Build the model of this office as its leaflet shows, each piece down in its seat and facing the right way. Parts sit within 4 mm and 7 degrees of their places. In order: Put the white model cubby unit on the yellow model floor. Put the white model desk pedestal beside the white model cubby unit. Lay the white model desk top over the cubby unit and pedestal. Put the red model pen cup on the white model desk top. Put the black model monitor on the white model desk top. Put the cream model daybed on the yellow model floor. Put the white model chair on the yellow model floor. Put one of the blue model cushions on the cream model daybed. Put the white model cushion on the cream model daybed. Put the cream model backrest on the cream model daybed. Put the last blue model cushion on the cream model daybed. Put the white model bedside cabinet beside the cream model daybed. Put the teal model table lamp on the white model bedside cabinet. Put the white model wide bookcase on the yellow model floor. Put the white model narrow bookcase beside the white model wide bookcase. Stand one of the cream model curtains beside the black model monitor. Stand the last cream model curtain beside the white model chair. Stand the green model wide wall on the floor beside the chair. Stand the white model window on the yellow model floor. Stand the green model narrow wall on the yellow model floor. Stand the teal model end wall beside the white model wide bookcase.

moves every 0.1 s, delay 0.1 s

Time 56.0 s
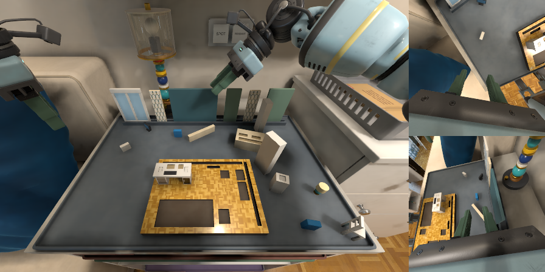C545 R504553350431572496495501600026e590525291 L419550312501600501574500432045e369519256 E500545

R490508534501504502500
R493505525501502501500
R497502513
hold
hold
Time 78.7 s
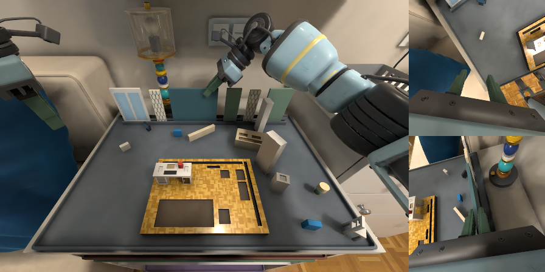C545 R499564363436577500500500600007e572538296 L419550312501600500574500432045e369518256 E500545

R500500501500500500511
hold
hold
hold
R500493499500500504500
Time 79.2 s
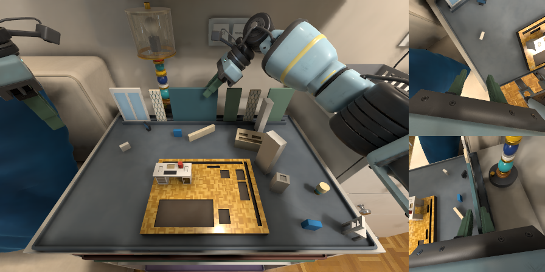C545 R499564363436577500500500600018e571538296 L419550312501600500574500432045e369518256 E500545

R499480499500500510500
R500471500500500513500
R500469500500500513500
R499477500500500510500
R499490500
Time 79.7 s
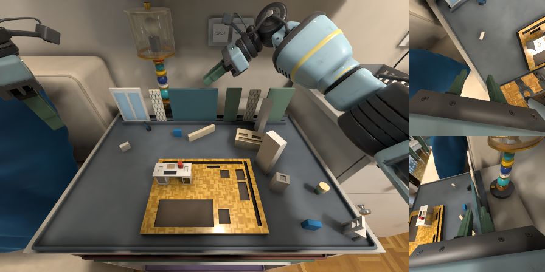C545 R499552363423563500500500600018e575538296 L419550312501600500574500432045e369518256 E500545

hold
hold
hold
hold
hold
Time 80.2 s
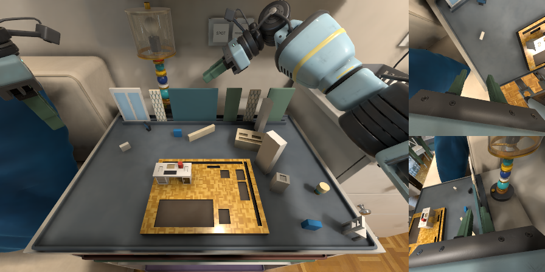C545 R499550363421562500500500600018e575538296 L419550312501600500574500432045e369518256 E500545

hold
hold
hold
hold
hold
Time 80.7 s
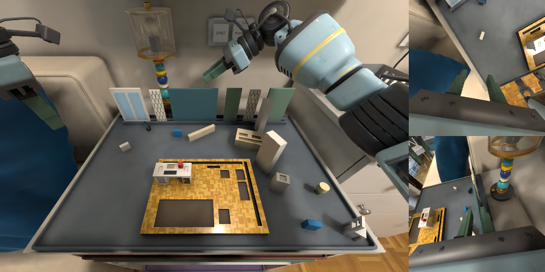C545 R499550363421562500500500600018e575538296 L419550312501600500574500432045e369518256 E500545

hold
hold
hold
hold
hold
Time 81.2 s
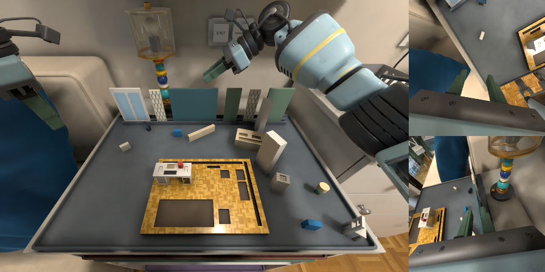C545 R499550363421562500500500600018e575538296 L419550312501600500574500432045e369518256 E500545

hold
R498499500500500500507
R487498498500503500500
R473498496500507498500
R458500492500511496500
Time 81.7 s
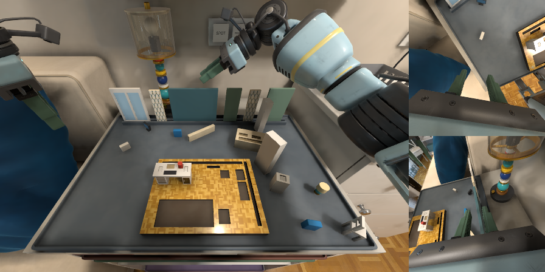C545 R493550362422562504505500600025e574538296 L419550312501600500574500432045e369518256 E500545

R447501489500514496500
R442506486499516496500
R443512483499516496500
R445518481499515496500
R449523481498515496500
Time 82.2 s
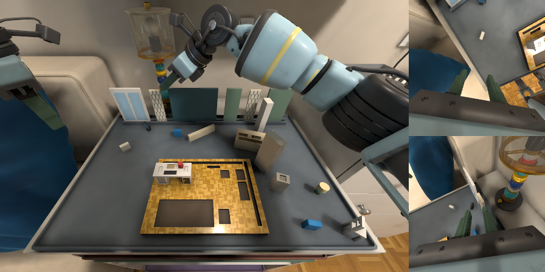C545 R466553354430568522530500595025e566535296 L419550312501600500574500432045e369518256 E500545

R453528483498516496500
R459534488498517496500
R472540500498518496500
R486542511497519496500
R496536514497516497500
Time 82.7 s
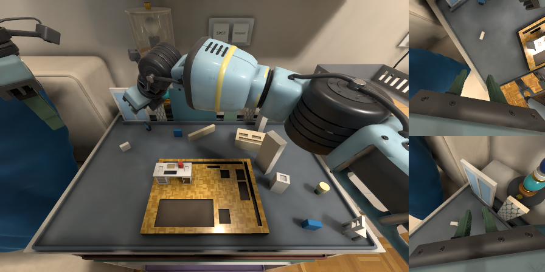C545 R445571349445574539557500582025e547533295 L419550312501600500574500432045e369518256 E500545

R501526511498511498500
R502513507
R501504502500502500500
hold
hold
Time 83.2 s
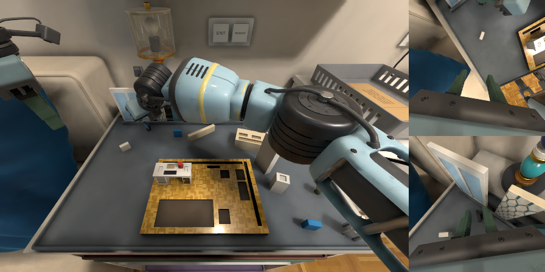C545 R445581353453576544568500573025e540537293 L419550312501600500574500432045e369518256 E500545

hold
R500511500500498500500
R500521500500497500500
R500525500500497500500
R499521500500497500500
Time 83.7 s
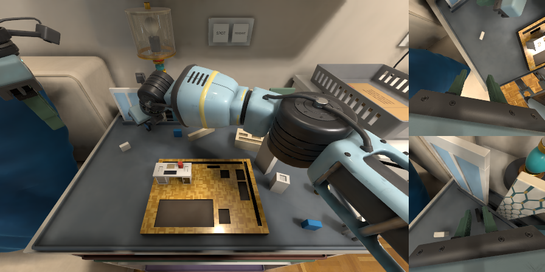C545 R445586353451576543566500575025e540540294 L419550312501600500574500432045e369518256 E500545

R500513499
R500504499
hold
R500499500500500500482
hold
R500500500
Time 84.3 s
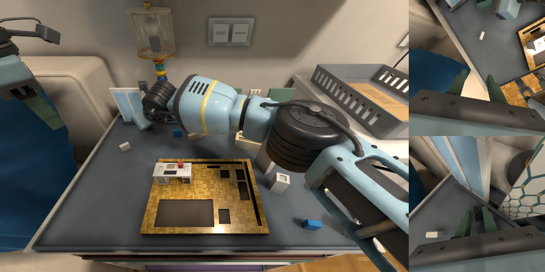C545 R445591353450576542565500576018e540543294 L419550312501600500574500432045e369518256 E500545

hold
hold
hold
R501494498500500500497
R503487495499498500500
R509485485498494499500e518488504
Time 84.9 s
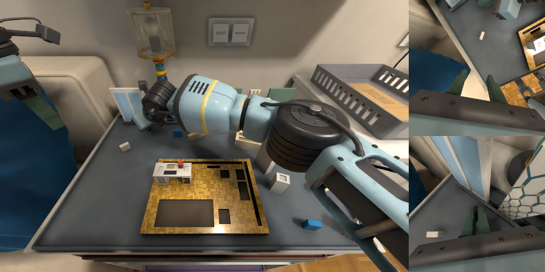C545 R445589352450576541564500577007e542542294 L419550312501600500574500432045e369518256 E500545

R516486472496489499500e531488506
R523483461494485500500
R528481453493481500500
R530480449493480499500
R531479448493480498500
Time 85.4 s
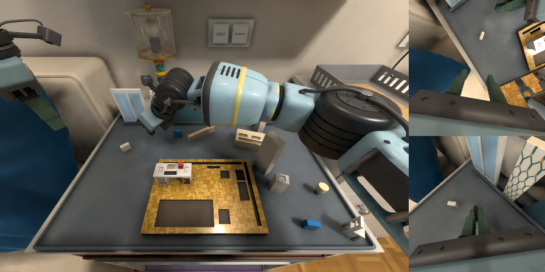C545 R455582336444579524546506588007e559538297 L419551312501600500574500432045e369519256 E500545

R531478447492480498500
R531479448492480497500
R530482452493481497500
R527487457494483498500
R517501472495489498500e512503498
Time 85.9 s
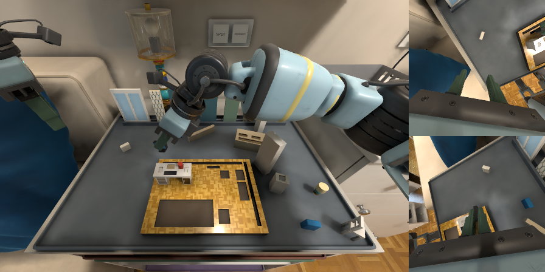C545 R473570307445583491510517598007e580536295 L419551312501600500574500432045e369519256 E500545

R508512487497495499500e506505499
R502511495
R501504499499499500500
hold
hold
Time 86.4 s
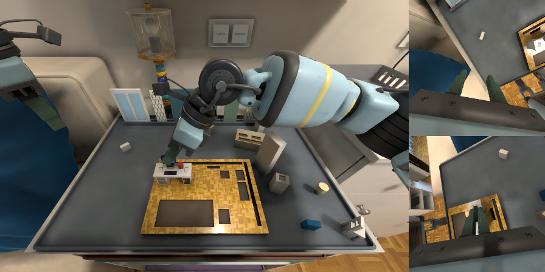C545 R477573302447583484503521598007e581538295 L419551312501600500574500432045e369519256 E500545

hold
R500502500
R501504500500500499500
R501504500
R500503500
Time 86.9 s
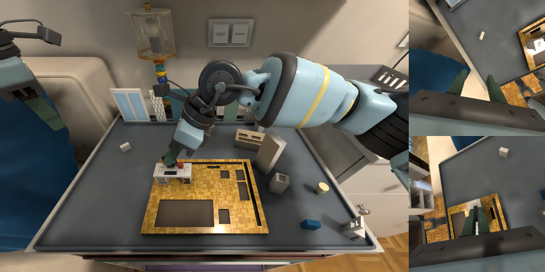C545 R477574302447583484503521598007e581538295 L419551312501600500574500432045e369519256 E500545

R498502501
R497501503501500501500
R498501502506499504500
R501501499511499508500
R502501498514499509500
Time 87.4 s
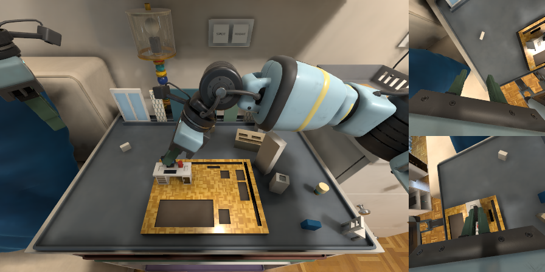C545 R476575302442581490501513599007e584540294 L419551312501600500574500432045e369519256 E500545

R502502498513499509500
R501501498508500506500
R501501498
R501501499
hold
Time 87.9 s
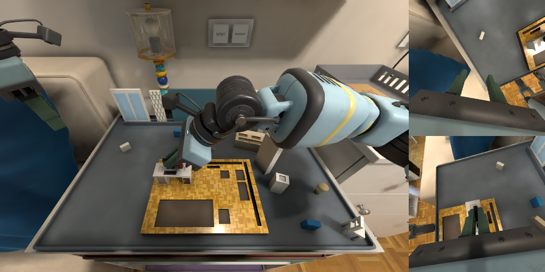C545 R477575301435576500500500600007e589541293 L419551312501600500574500432045e369519256 E500545

hold
hold
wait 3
R500501501500500499511
hold
hold
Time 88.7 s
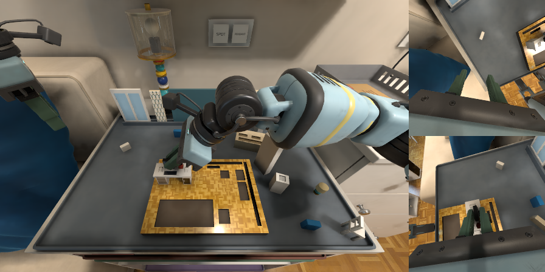C545 R477576301436577500500500600018e589541293 L419551312501600500574500432045e369519256 E500545

hold
R500492499
R500480499
R503474502500500501500
R510476507500501501500
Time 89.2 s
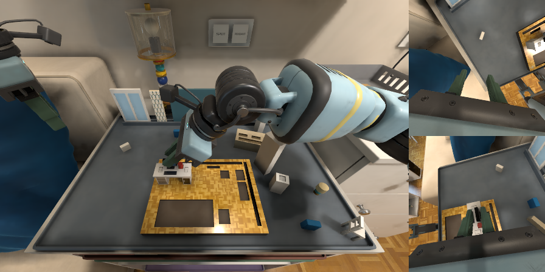C545 R478569301435576500500500600018e589538293 L419551312501600500574500432045e369519256 E500545

R522484515500503501540
R536491525500506502540e532499487
R546495531500507503540
R551496532500508503538
R554496532500508503500
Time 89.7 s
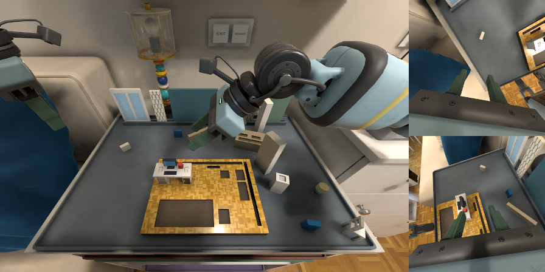C545 R494563313433574506509500600059e601538287 L419551312501600500574500432045e369519256 E500545

R555496530501507503500
R556495527501507502500
R557495525500507502500e529501475
R555500524500506502500
R551509522501506502500
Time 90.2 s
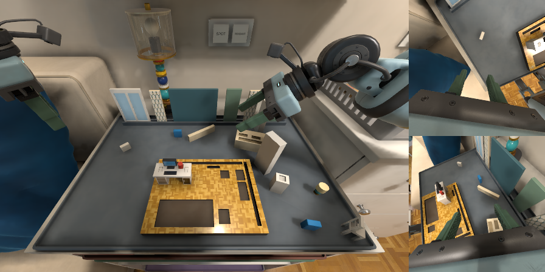C545 R525561329431571516523500597076e620541274 L419551312501600500574500432045e369519256 E500545

R539522516500505501500
R522536509500503501500
R508539504
R502533502
R500520501
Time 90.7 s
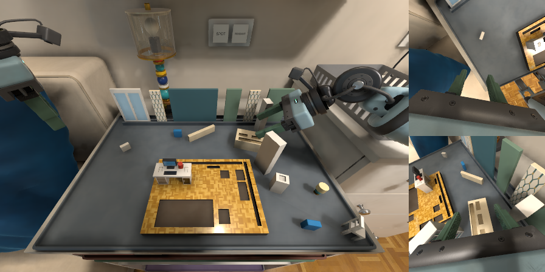C545 R540576335431569520528500596076e628548265 L419550312501600500574500432045e369519256 E500545

R500509500
hold
hold
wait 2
R500512500
R500523500e500505499
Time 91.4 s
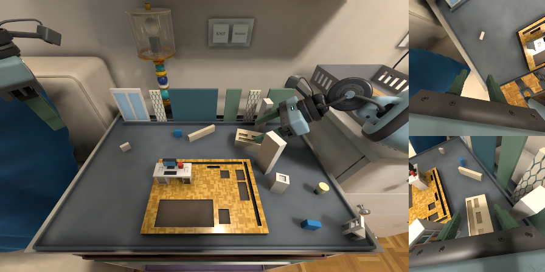C545 R540580335431569520528500596076e628551265 L419550312501600500574500432045e369519256 E500545

R500527500
R500522500
R500514499
R500505500
R500501500
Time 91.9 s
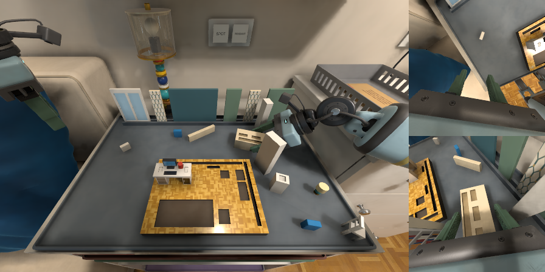C545 R540591335431569520528500596076e628554264 L419551312501600500574500432045e369519256 E500545

hold
R500501499500500500478
hold
hold
hold
hold
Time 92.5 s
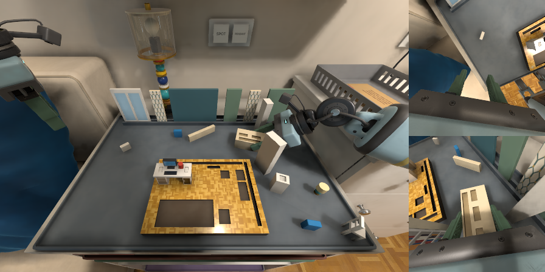C545 R540591335431569521528500596058e628554264 L419551312501600500574500432045e369519256 E500545

hold
R500487499499500500494
R500471499
R500451500
R499442499
R496437496500499500500e497474506
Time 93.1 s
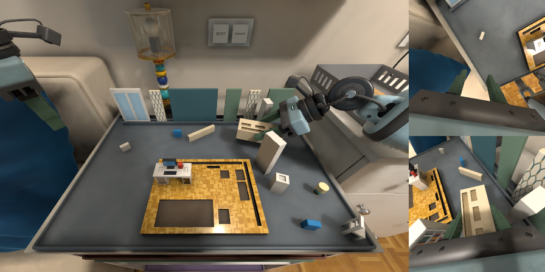C545 R540576334431569520529500596058e628550265 L419550312501600500574500432045e369519256 E500545

R492439491500498500500e496473506
R479454476501495499500
R466473462501493499500
R459490455501492500500
R457502453501491500500
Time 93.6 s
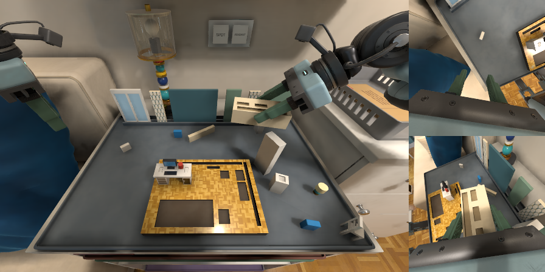C545 R529553322430570516521499598058e626539269 L419551312501600500574500432045e369519256 E500545

R458512452500491499500
R459518453500492499500e489499512
R461522454500493500500e487500513
R462524455501494500500
R463527458501495500500
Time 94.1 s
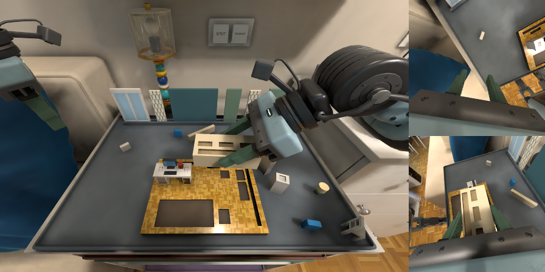C545 R504562294429571505505497600058e617539277 L419550312501600500574500432045e369519256 E500545

R465530463500495500500
R469535471500496500500
R474536479
R480530486
R487523492e486512507
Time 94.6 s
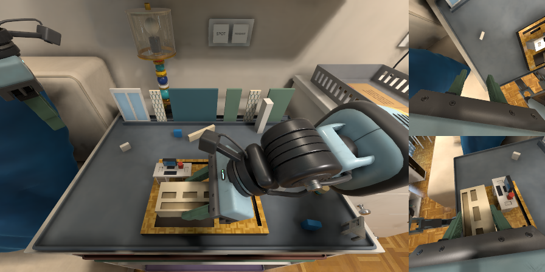C545 R489578279429571502500497600058e606545285 L419550312501600500574500432045e369519256 E500545

R494512497
hold
R500500500
hold
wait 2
R501501500
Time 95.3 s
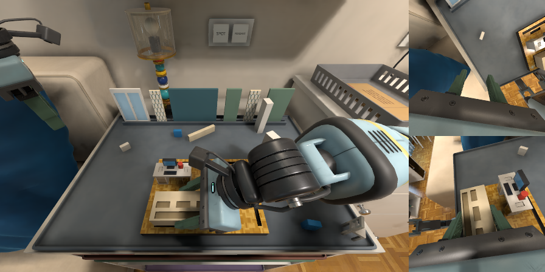C545 R486583278429571502500497600058e602549287 L419550312501600500574500432045e369519256 E500545

R501503500
R501504500
R500503500
R498502499
R497501497
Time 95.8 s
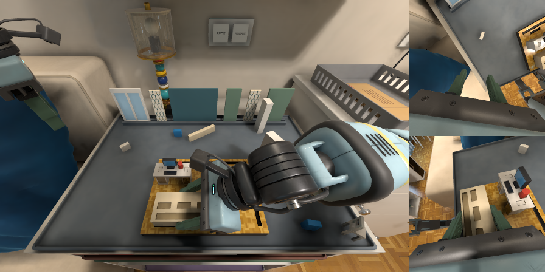C545 R486584278429570502500497600058e602550287 L419550312501600500574500432045e369519256 E500545

hold
R499502499498499500500
R499503500497500502500
R500504500498500503500
R500504500
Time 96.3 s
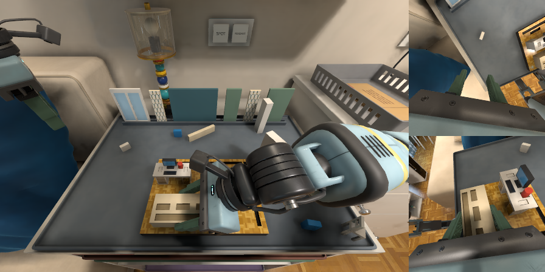C545 R486586277428569500500499600058e603552286 L419550312501600500574500432045e369519256 E500545

R501502501
hold
R500501500500500500500
R500501500
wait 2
R500501500500500500510
hold
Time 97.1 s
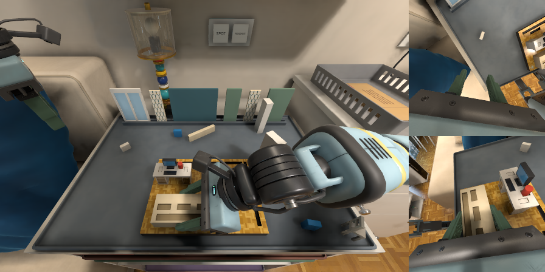C545 R486586277427569500499500600058e603552286 L419550312501600500574500432045e369519256 E500545

hold
hold
R500493500
R500481500
R503471500500501499500
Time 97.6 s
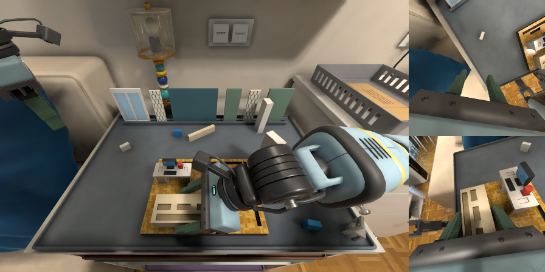C545 R486584277427569500500500600068e603550286 L419550312501600500574500432045e369519256 E500545

R507467500500502496500e501471502
R521476502499505490500e506464497
R540495504499510481500
R556509505497513474474
R565513504495515470500
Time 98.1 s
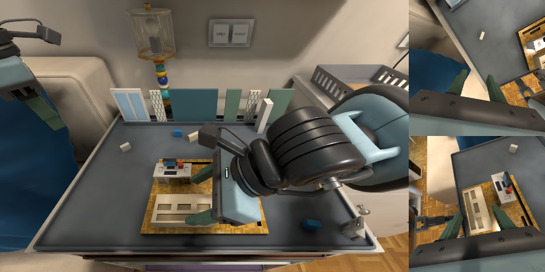C545 R496574279439579505508500600068e606537285 L419551312501600501574500432045e369519256 E500545

R568511502494515470500e515475486 Le500501500
R569508498493515471500e518478484
R570503493491514473500e519485482
R569499489491513476500e521490479
R568496487491512478500e526493475
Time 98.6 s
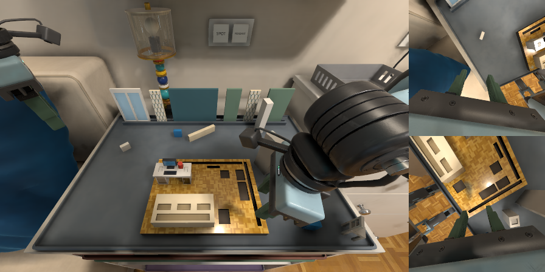C545 R532578279489599504535500594042e616526276 L419550312501600500574500432045e369519256 E500545

R567495486490511480500e525499473
R565494485489510481500e525503472
R563493485489510481500e524504472
R554494488490509484500e520502474
R538496493493506490500e512499480
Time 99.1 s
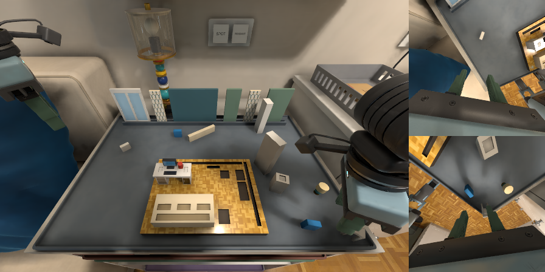C545 R568575271525596485554500584042e630525261 L419551312501600500574500432045e369519256 E500545

R522498497496503494500e507498488
R509500499e502499496
Re501498499
hold
hold
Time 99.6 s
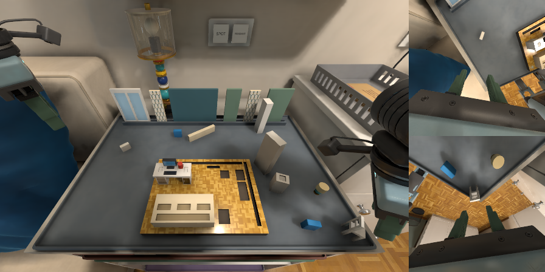C545 R579574269533591476559500581042e634525255 L419550312501600500574500432045e369519256 E500545

R500500500
hold
hold
R500509500
R500519501
R501524501500499500500
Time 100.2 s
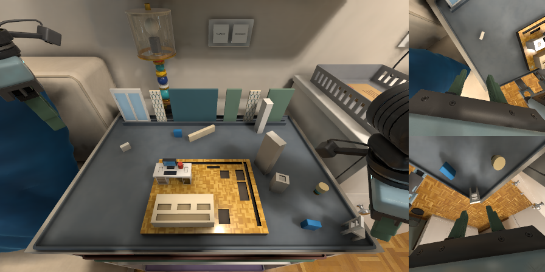C545 R579578270533591476558500581042e634526255 L419551312501600500574500432045e369519256 E500545

R501525500
R500523500
R500519500
R500510500500499500500
R500503500
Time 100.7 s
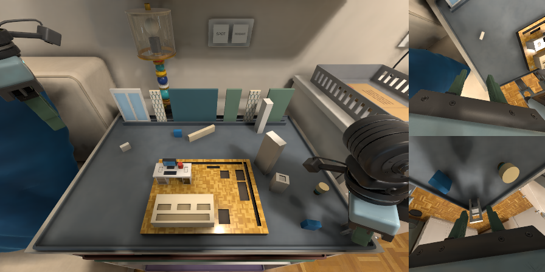C545 R579589269534591477557500582042e634531256 L419551312501600500574500432045e369519256 E500545

hold
hold
R500500500500500500479
hold
hold
hold
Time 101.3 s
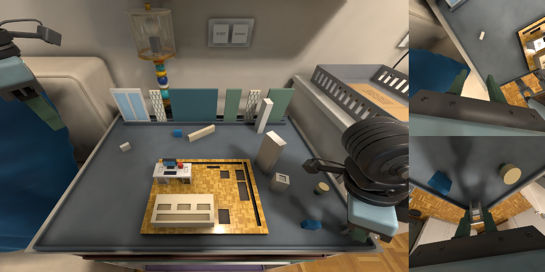C545 R579589270534591477557500582024e634531256 L419551312501600500574500432045e369519256 E500545

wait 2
R500488500500500500496
R499476501500501500500
R493466503500503500500e495482503
R485463507501506500500e489477510
R470472514501512500500e479477523
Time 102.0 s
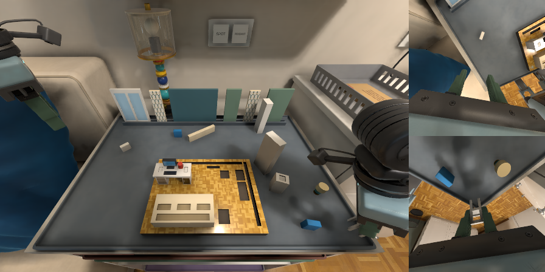C545 R578580270533592477559500581024e633527257 L419551312501600500574500432045e369519256 E500545

R457486521502518500500e469481534
R450494525502521500500e461485538
R447496527503522500500e460487535
R446496527503523500500e459488531
R446496526503523500500
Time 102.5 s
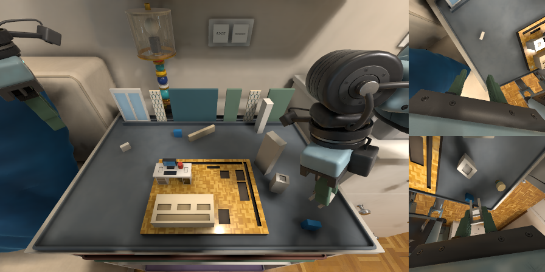C545 R556571281525592471581497558024e616517273 L419551312501600500574500432045e369519256 E500545

R446496526503522500500
R447496527503522499500
R448498527503522499500
R450503526503521499500
R460517520502517499500e466505513
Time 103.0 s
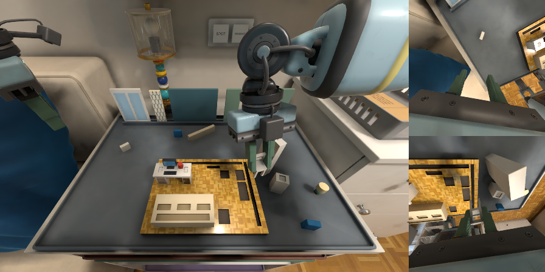C545 R526569295513593467598493519024e592513286 L419550312501600500574500432045e369519256 E500545

R472530515502512500500e477510510
R487531508501506500500
R497524503
R500513501501501500500
hold
